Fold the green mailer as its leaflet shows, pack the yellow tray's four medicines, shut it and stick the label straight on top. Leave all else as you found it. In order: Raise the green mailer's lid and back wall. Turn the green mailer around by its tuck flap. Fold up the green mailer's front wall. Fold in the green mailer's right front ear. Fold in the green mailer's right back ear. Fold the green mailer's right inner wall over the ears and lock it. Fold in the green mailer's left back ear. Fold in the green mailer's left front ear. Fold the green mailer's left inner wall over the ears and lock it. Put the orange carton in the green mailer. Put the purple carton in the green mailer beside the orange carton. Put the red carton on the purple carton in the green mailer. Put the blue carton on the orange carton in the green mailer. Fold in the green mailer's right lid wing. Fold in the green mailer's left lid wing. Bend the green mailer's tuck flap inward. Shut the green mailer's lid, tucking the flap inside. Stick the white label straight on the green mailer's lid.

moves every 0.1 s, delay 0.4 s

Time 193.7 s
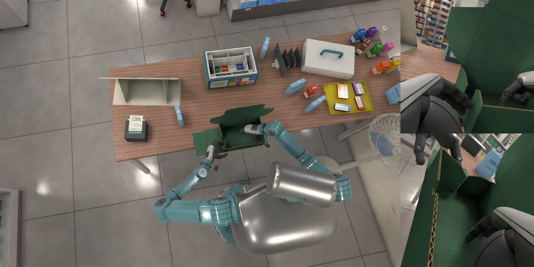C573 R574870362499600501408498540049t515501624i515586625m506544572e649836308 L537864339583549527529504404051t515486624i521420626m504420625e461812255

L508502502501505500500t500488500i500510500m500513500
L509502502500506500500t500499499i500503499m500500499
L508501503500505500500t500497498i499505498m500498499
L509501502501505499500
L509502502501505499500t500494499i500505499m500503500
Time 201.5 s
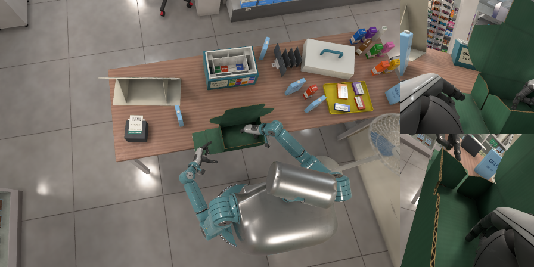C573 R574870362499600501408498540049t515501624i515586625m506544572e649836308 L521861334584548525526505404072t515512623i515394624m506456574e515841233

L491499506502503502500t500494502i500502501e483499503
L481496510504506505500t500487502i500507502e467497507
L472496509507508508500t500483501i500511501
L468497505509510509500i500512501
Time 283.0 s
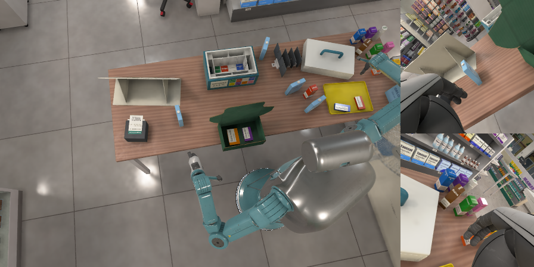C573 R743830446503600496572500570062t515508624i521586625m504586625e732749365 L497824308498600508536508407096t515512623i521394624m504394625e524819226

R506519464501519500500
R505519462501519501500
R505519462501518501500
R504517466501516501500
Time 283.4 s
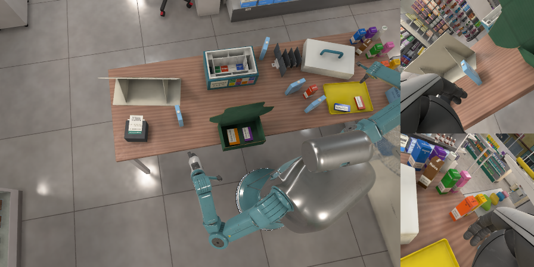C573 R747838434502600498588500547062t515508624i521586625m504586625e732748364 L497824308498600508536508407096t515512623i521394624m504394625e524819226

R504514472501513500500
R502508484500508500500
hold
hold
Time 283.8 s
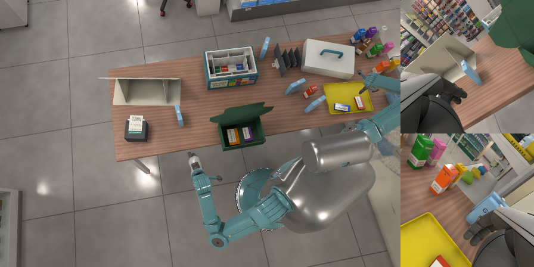C573 R749846418501600499598500522062t515508624i521586625m504586625e733746362 L497824308498600508536508407096t515512623i521394624m504394625e524819226

hold
R502506500t500501500i500499500m500499500
R505514499
R507521499
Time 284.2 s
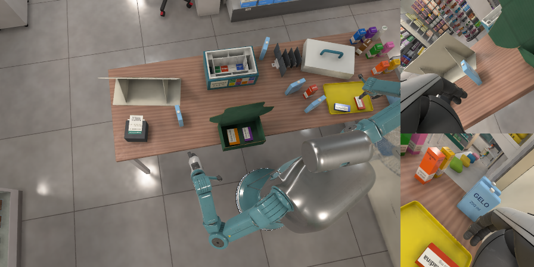C573 R750849412500600500599500512062t515508624i521586625m504586625e733746362 L497824308498600508536508407096t515512623i521394624m504394625e524819226

R507525499500499500500
R505525500
R504523500
R502519500
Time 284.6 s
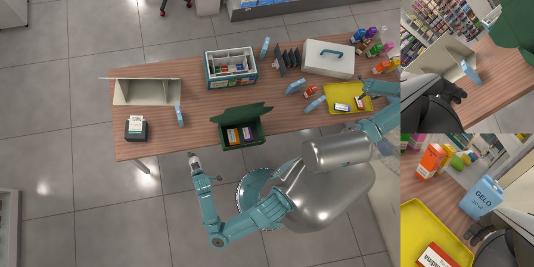C573 R751853412500600500599500512061t515509624i521585625m504585625e733748363 L497824308498600508536508407096t515512623i521394624m504394625e524819226

R500516499
R499513500
R500509500
R500506500
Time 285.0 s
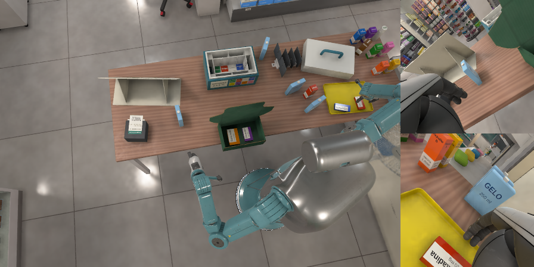C573 R753863412500600500599500513061t515509624i521585625m504585625e733755367 L497824308498600508536508407096t515512623i521394624m504394625e524819226

R500505500
hold
hold
hold
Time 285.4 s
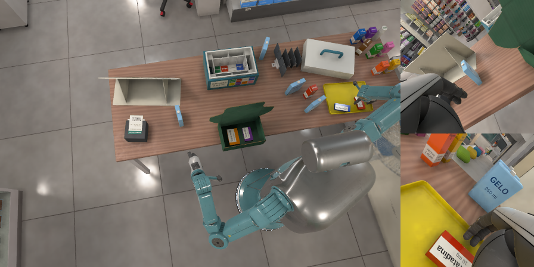C573 R753868412500600500599500513061t515509624i521585625m504585625e732759368 L497824308498600508536508407096t515512623i521394624m504394625e524819226

Rt500503500i500496500m500497500
Rt500505500i500494500m500495500
Rt500505500m500495500
Rt500504500i500495500m500495500
Rt500504500i500495500m500495500
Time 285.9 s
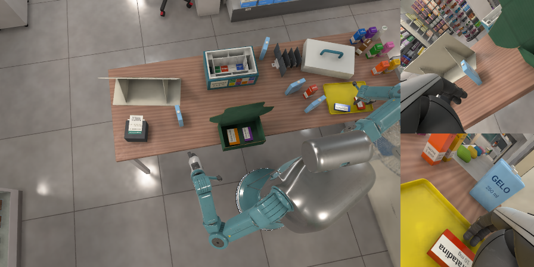C573 R753869412500600500599500513061t515509624i521585625m504585625e732760369 L497824308498600508536508407096t515512623i521394624m504394625e524819226

Rt500504500i500495500m500495500
Rt500504500i500496500m500495500
Rt500504500i500496500m500495500
Rt500504500i500496500m500495500
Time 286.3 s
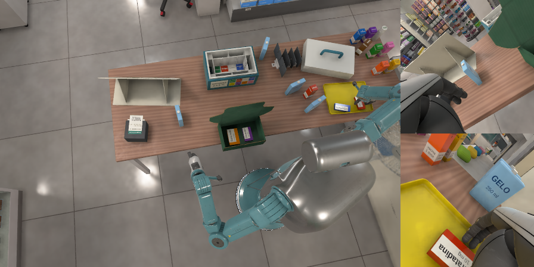C573 R753869412500600500599500513049t515514624i521578625m504579625e732760369 L497824308498600508536508407096t515512623i521394624m504394625e524819226

Rt500499500i500499500m501500500
Rt500504500i500499500m500499500
Rt500508499i500497500m500498499
Rt501512498i500495499m500496499
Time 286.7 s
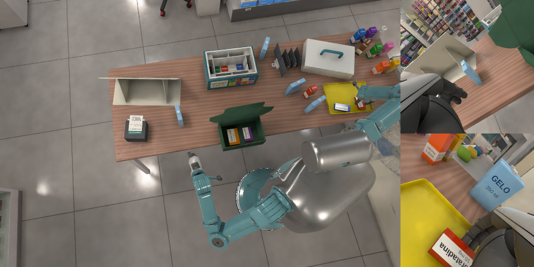C573 R753869412500600500599500513040t515518625i521573625m504573626e732760369 L497824308498600508536508407096t515512623i521394624m504394625e524819226

Ri500494499
Rt501511498i500492499m500494499
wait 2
R500496500t500511498
R500491500
R500483500
R500476500
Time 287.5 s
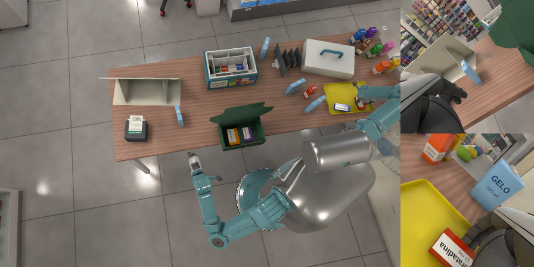C573 R753869412500600500599500513038t516519624i521572626m504572626e732760369 L497824308498600508536508407096t515512623i521394624m504394625e524819226

R500471500
R500469500
R500473500
R500480500
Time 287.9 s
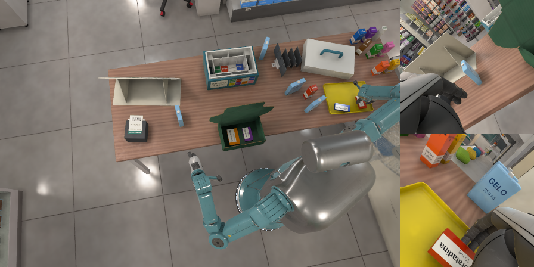C573 R753865412500600500599500513038t515519624i521572626m504572626e733757368 L497824308498600508536508407096t515512623i521394624m504394625e524819226

R500490500
hold
R500500500
hold
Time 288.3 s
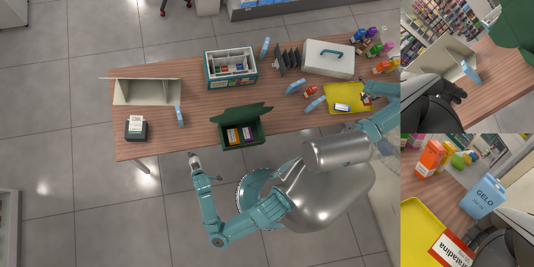C573 R753853412500600500599500513038t515519624i521572626m504572626e733748363 L497824308498600508536508407096t515512623i521394624m504394625e524819226

R499499501
R492497508498496499500
R483494515496492498500
R473491524495488497500
R465489529494485496500
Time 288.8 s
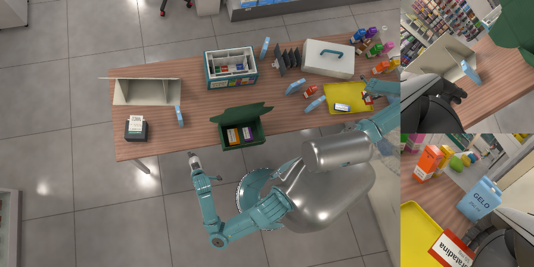C573 R753850412500600500599500513038t515519624i521572626m504572626e733746362 L497824308498600508536508407096t515512623i521394624m504394625e524819226

R463488530492483496500
R464488529492483496500
R465487526492483497500
R465487522492483498500
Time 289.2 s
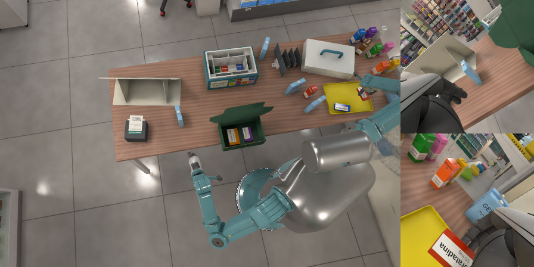C573 R745847419504600494596498526038t515519624i521572626m504572626e732748364 L497824308498600508536508407096t515512623i521394624m504394625e524819226

R466486518493483499500
R467486515493483499500
R467486512492483500500
R468487510491483500500
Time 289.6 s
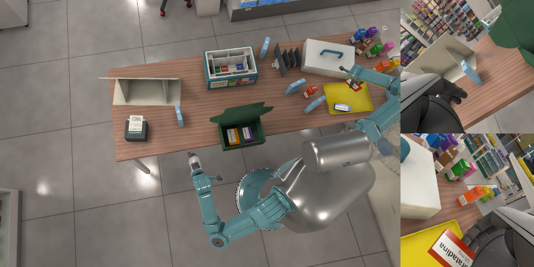C573 R730841431512598484587498550038t515519624i521572626m504572626e731755370 L497824308498600508536508407096t515512623i521394624m504394625e524819226

R469486506492483501500
R469486503492483502500
R470486499492483502500
R470487497492484502500
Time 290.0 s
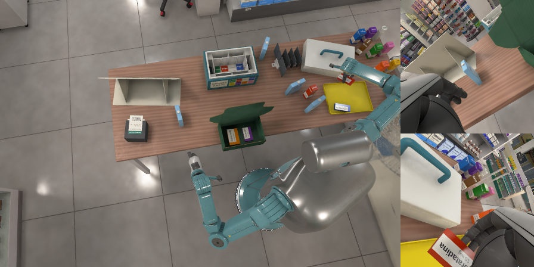C573 R716835437518596476571504570038t515519624i521572626m504572626e729762373 L497824308498600508536508407096t515512623i521394624m504394625e524819226

R471487494492484503500
R471487491492483504500
R472486488492483504500
R472487487493483504500
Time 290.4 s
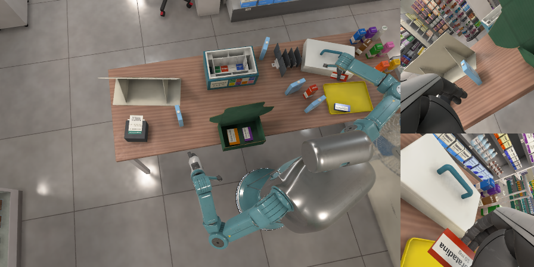C573 R703829437523593470552514584038t515519624i521572626m504572626e727767376 L497824308498600508536508407096t515512623i521394624m504394625e524819226

R472488484493484505500
R472488482493484506500
R472489479493483506500
R472490477493483506500
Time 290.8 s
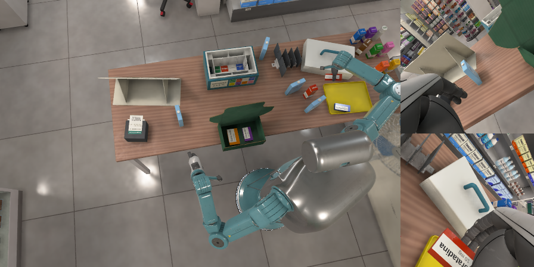C573 R691823433526590466528527592038t515519624i521572626m504572626e726770378 L497824308498600508536508407096t515512623i521394624m504394625e524819226

R472491476494484506500
R472492474494484507500
R471492473495484507500
R471493472495483507500
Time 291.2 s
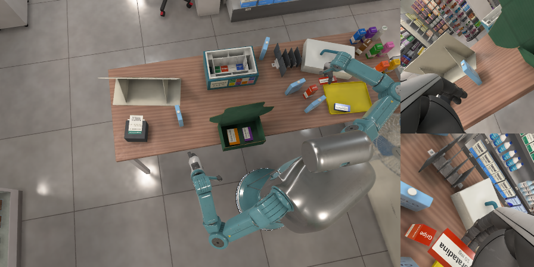C573 R679818425527589464502537593038t515519624i521572626m504572626e725771378 L497824308498600508536508407096t515512623i521394624m504394625e524819226

R470495471495483508500
R470496470496484508500
R469498469496484508500
R469499468497483508500e491510507
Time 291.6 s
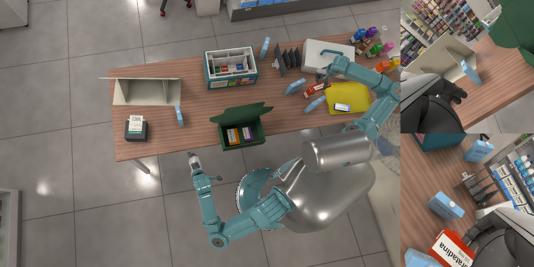C573 R666815414528589464476543587038t515519624i521572626m504572626e725772379 L497824308498600508536508407096t515512623i521394624m504394625e524819226

R468500468497483508500e488512509
R467502468498484508500
R466504469498484509500
R465505469499483509500
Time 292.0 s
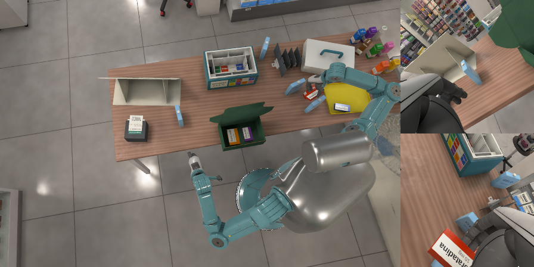C573 R653813401526590466451543576038t515519624i521572626m504572626e722775381 L497824308498600508536508407096t515512623i521394624m504394625e524819226

R464506470500483508500
R463508470500483508500
R462511471500483508500
R461512472501483509500
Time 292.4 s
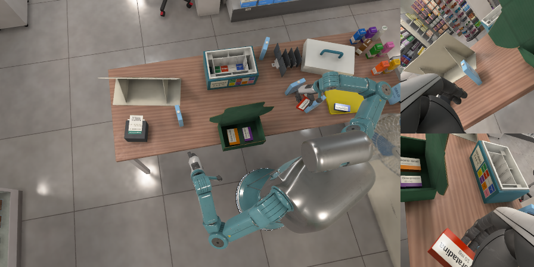C573 R639815388523593470429537560038t515519624i521572626m504572626e716782386 L497824308498600508536508407096t515512623i521394624m504394625e524819226

R460514473502483509500
R459516475503484508500
R458518476504484508500
R457519478504483508500
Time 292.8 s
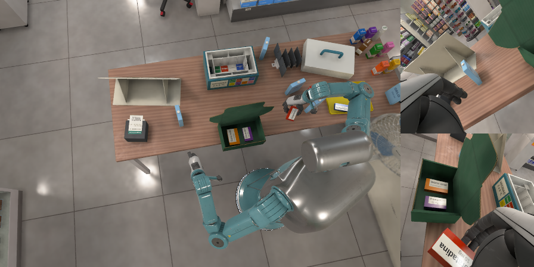C573 R623819375519595476412528540038t515519624i521572626m504572626e702793391 L497824308498600508536508407096t515512623i521394624m504394625e524819226

R456521480504483508500
R455523482505484507500
R454525484506485507500
R455524486506485507500
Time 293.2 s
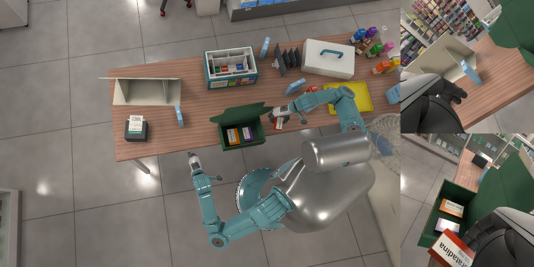C573 R604826365513598485403515518038t515519624i521572626m504572626e686805391 L497824308498600508536508407096t515512623i521394624m504394625e524819226

R463520488505488506500
R473516493503491505500
R485514502502495503500
R494514510
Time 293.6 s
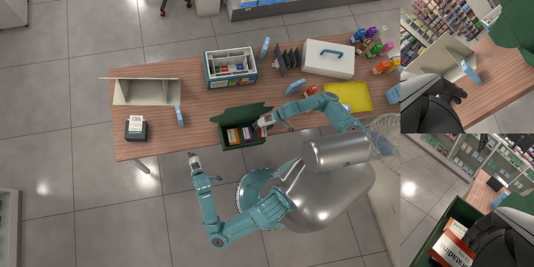C573 R585836358505600495400505495038t515519624i521572626m504572626e670813388 L497824308498600508536508407096t515512623i521394624m504394625e524819226

R497517516
R497522518
R498526513
R500529505
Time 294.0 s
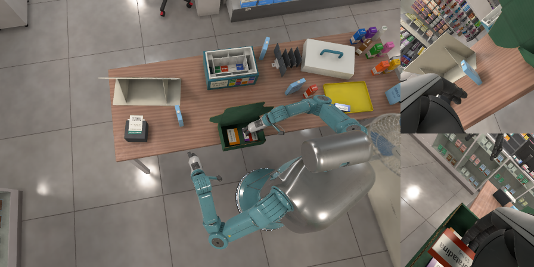C573 R574842357500600500401501483038t515519624i521572626m504572626e662816385 L497824308498600508536508407096t515512623i521394624m504394625e524819226

R500529501
R500528500
R500521500
R500514500
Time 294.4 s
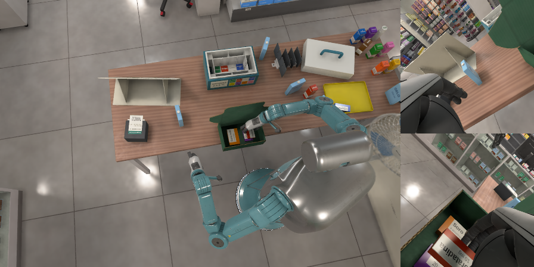C573 R573852363500600500401500483038t515519624i521572626m504572626e665818384 L497824308498600508536508407096t515512623i521394624m504394625e524819226

R500508500
R500506500
hold
hold
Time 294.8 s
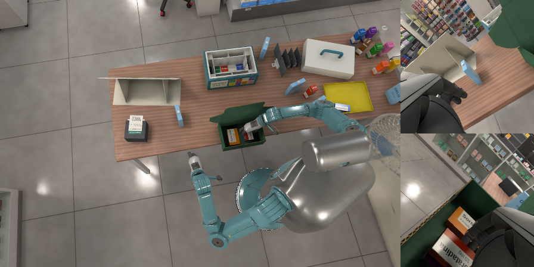C573 R573863363500600500401500483038t515519624i521572626m504572626e667821381 L497824308498600508536508407096t515512623i521394624m504394625e524819226

hold
Rt500505499i500496499m500498499
Rt500499500i500499500m500499500
Ri500501500m500501500
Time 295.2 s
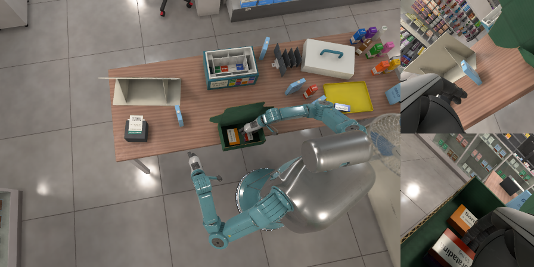C573 R573865363500600500401500483038t515519624i521572626m504572626e667822380 L497824308498600508536508407096t515512623i521394624m504394625e524819226

Rt500499500i500502500m500502500
Rt500499500i500503500m500503500
Rt500498500i500503500m500503500
Rt500494500i500507500m500507500
Rt500496500
Rt500499500
hold
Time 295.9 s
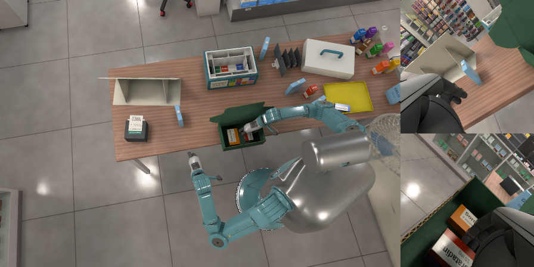C573 R573865363500600500401500483042t515516624i521574626m504574626e668822380 L497824308498600508536508407096t515512623i521394624m504394625e524819226

hold
hold
hold
hold
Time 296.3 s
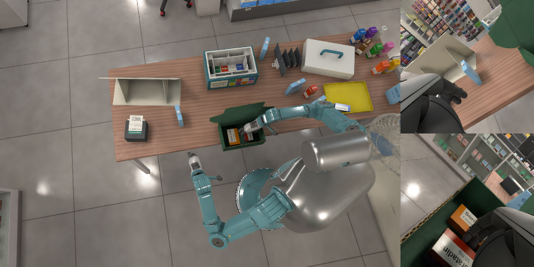C573 R573865363500600500401500483052t515513624i521580626m504581626e668822380 L497824308498600508536508407096t515512623i521394624m504394625e524819226

R500498500
R500494500
R500484500
R500472500
R500464497
R501461493
R502465488
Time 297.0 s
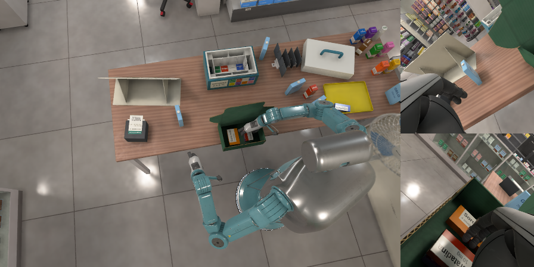C573 R573863363500600500401500483052t515513624i521580626m504581626e667822381 L497824308498600508536508407096t515512623i521394624m504394625e524819226

R503473485
R502483487
R501493493
hold
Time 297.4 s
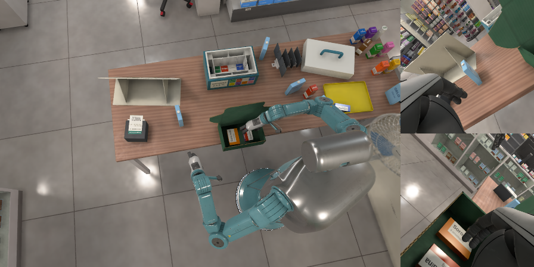C573 R574848361500600500401500483052t515513624i521580626m504581626e665818384 L497824308498600508536508407096t515512623i521394624m504394625e524819226

hold
R511497505499500500500t500498500i500502500m500502500
R524492509498500499500t500497500i500503500
R537488514496501499500
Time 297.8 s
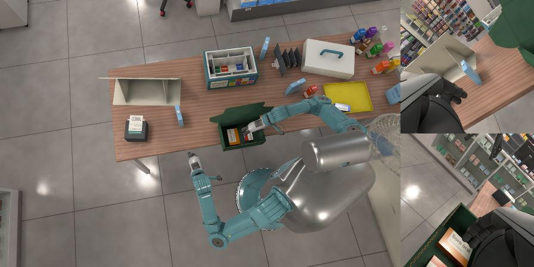C573 R574842357500600500401500484052t515513624i521580626m504581626e662817385 L497824308498600508536508407096t515512623i521394624m504394625e524819226

R544485517495502499500
R548484519496502499500
R549484519496501498500
R549484519495501498500
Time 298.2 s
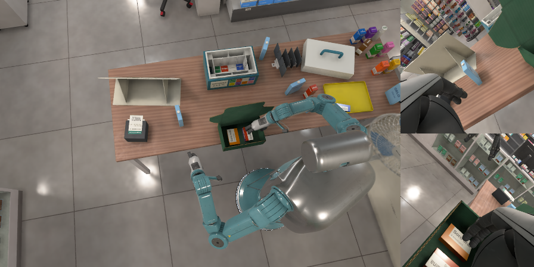C573 R581839359501600498401500484056t515511624i521583626m504582626e667816386 L497824308498600508536508407096t515512623i521394624m504394625e524819226

R549484520495502498500
R548485522496502498500
R547485523496502497500
R547485523495503497500
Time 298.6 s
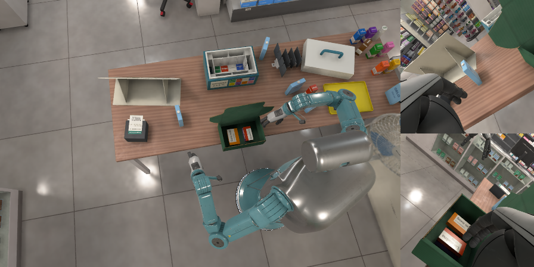C573 R602833366502600492401501486057t515511624i521583626m504582626e689808389 L497824308498600508536508407096t515512623i521394624m504394625e524819226

R547485524495504497500
R547486526496504497500
R546486527496505497500
R545486529496506497500e518446475
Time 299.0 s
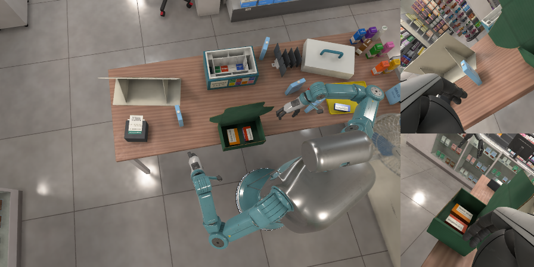C573 R622826375504599485401503489057t515511624i521583626m504582626e712792385 L497824308498600508536508407096t515512623i521394624m504394625e524819226

R544487530496507497500e512461477
R544488532496508496500
R543489533497508495500
R541491534498510495500
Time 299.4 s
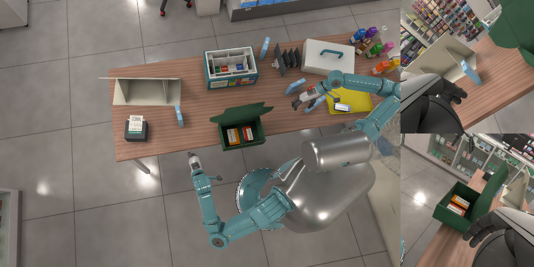C573 R642820386507598479400506496057t515511624i521583626m504582626e728765375 L497824308498600508536508407096t515512623i521394624m504394625e524819226

R540494535498513495500
R537497536499515494500
R533500535500516493500
R527503530501517493500
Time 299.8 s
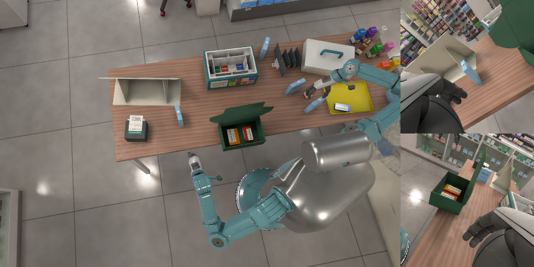C573 R661815399509596473401511507057t515511624i521583626m504582626e732752367 L497824308498600508536508407096t515512623i521394624m504394625e524819226

R522506525502518494500
R519508519503518494500
R517510515504518495500
R515512511505518496500
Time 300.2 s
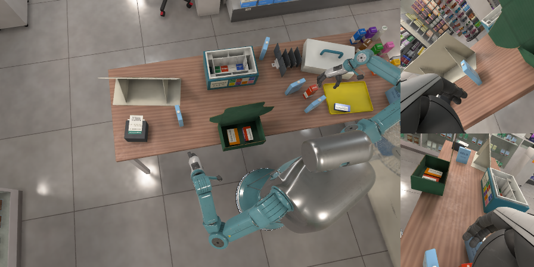C573 R676814414510595470406519529057t515511624i521583626m504582626e732750365 L497824308498600508536508407096t515512623i521394624m504394625e524819226

R514513508505518496500
R513514504505518496500
R514515502505518496500e496481493
R514516498505517496500
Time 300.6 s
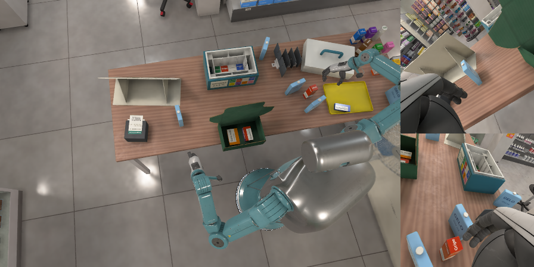C573 R684817422509595471419524554057t515511624i521583626m504582626e732747364 L497824308498600508536508407096t515512623i521394624m504394625e524819226

R515516496505517497500
R516517493505518498500
R517517491506518498500
R516516490506516498500
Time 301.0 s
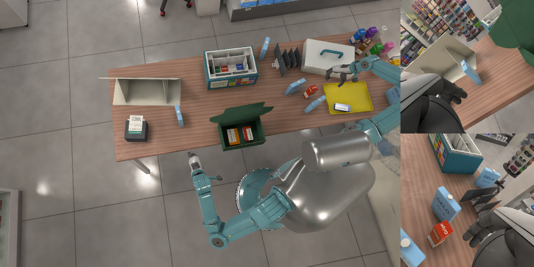C573 R690823424507597476438524575057t515511624i521583626m504583626e731741361 L497824308498600508536508407096t515512623i521394624m504394625e524819226

R515514489505515499500
R515515487504515500500e444470532
R517517485505516500500e441482538
R520518483506518500500
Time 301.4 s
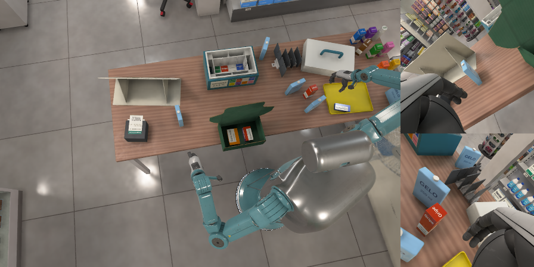C573 R697831421506598482460519590057t515511624i521583626m504583626e727731360 L497824308498600508536508407096t515512623i521394624m504394625e524819226

R524518481507518500500
R526519479507518500500
R527519478506518500500
R524517479505516500500
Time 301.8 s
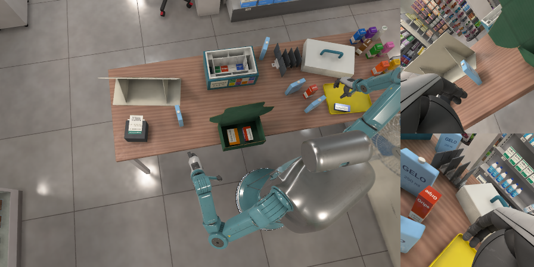C573 R704838415502599487482513598057t515511624i521583626m504583626e707720371 L497824308498600508536508407096t515512623i521394624m504394625e524819226

R519514483504513500500e506518510
R512509488503508499500e503513508
R505504496501503499500e502505503
R501501499e501501500
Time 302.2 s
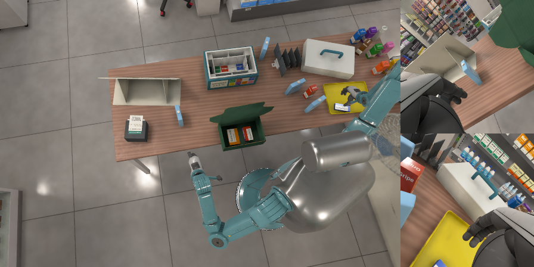C573 R715845406500600497509503600057t515511624i521583626m504583626e703726379 L497824308498600508536508407096t515512623i521394624m504394625e524819226

Re499500500
hold
R500503502
R500509505
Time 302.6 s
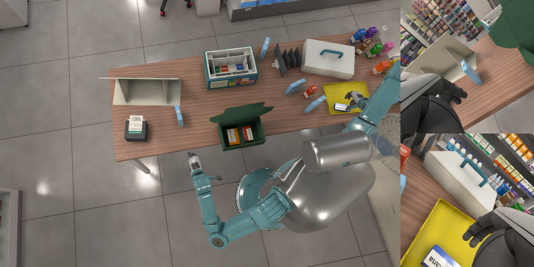C573 R719849402501600500519500598057t515511624i521583626m504583626e705731382 L497824308498600508536508407096t515512623i521394624m504394625e524819226

R500517508
R500523510
R501525510
R501524507
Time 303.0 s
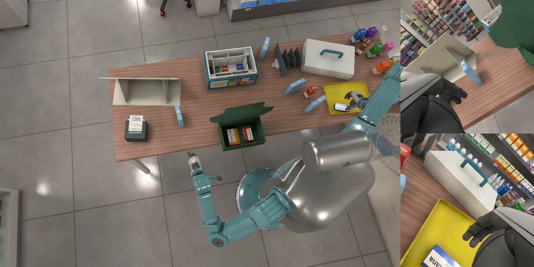C573 R719850403501600500518500598057t515511624i521583626m504583626e705732382 L497824308498600508536508407096t515512623i521394624m504394625e524819226

R500521503
R500518501
R500514500
R500511500
